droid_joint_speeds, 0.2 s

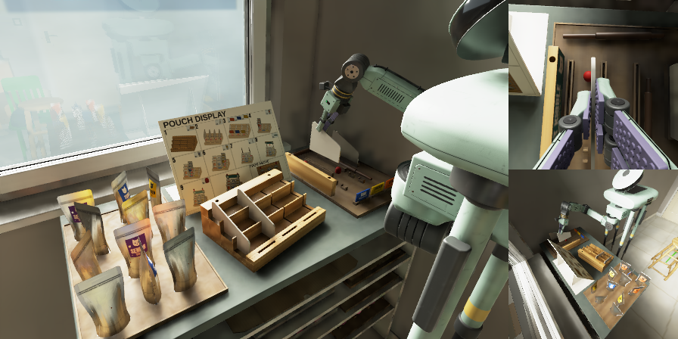R joints 79 98 -63 103 93 -91 -155, 732 -207 191, 44 1 -90, 4 -100 0, 3. Torso joints 601. Base. Camera -19 571 585, 74 -48 -48, -55 -84 0

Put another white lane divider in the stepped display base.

[-0.06, 0.13, 0.14, 0.46, 0.18, -0.08, 0.45, 1.00, 0.004, 0.000, 0.000, 0.00]
